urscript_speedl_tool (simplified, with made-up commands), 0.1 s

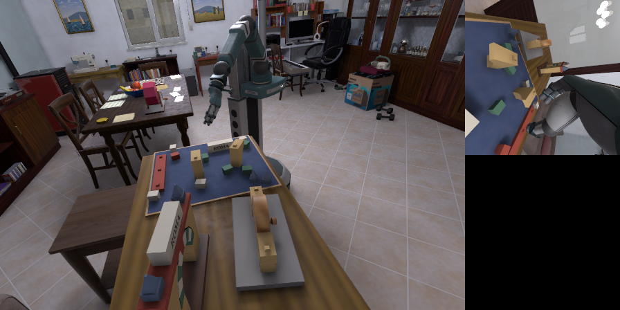R -147 383 926, -55 82 -15, 20 -5 -98, 56, tips 15 11 124, 21 82 126, 4 82 126. Base. Camera 589, -5 53 85, 100 9 0

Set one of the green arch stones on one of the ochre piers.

speedl(in_tool([0.039, 0.059, 0.189, -0.02, -0.25, -0.25]), a=5)
rq_move(106)
set_thumb([0.000, 0.000, 0.000])
set_index([0.000, 0.000, 0.000])
set_middle([0.000, 0.000, 0.000])
set_base([0.000, 0.000, 0.00])
